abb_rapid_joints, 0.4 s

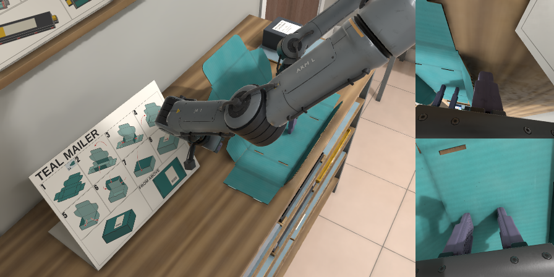R joints 35 15 -83 69 -55 -44 37, 335 -48 865, 0 0 -100, -100 1 0, 41. L joints 36 28 -58 48 -62 3 -4, 450 179 909, -8 -57 -82, 100 -5 -6, 0. Torso joints 700. Base. Camera -25 941 1872, 38 -58 -72, -84 -55 -1
T_ROB_R: MoveAbsJ [34.7,14.7,-83.1,69.1,-54.8,-43.8,37.1], vmax, fine, tool0;
T_ROB_R: g_MoveTo 40.5;
T_ROB_L: MoveAbsJ [35.9,28.1,-58.2,48.3,-61.7,3.1,-3.9], vmax, fine, tool0;
T_ROB_L: g_MoveTo 0.0;
Set_torso [699.7];
Set_base [0.0,0.0,0.0];

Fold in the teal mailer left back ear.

T_ROB_R: MoveAbsJ [34.4,14.4,-83.7,68.2,-53.7,-43.4,36.3], vmax, fine, tool0;
T_ROB_R: g_MoveTo 40.3;
T_ROB_L: MoveAbsJ [32.1,26.6,-58.6,47.9,-57.4,2.4,-4.8], vmax, fine, tool0;
T_ROB_L: g_MoveTo 0.3;
Set_base [-0.1,0.0,0.0];
